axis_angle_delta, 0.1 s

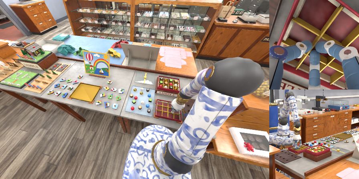R 391 -72 27, 4 -6 -100, -2 100 -6, 7, tips 0 -12 147, 8 7 146, -9 6 146. Base. Camera 13 168 714, 59 14 -80, 23 -97 0

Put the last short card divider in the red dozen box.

position: 0.6 1.1 2.3; gripper: 3.0; thumb: 0.0 -1.3 -0.1; index: 1.3 0.6 0.0; middle: -1.2 0.6 0.0
base: 0.0 0.0 0.0
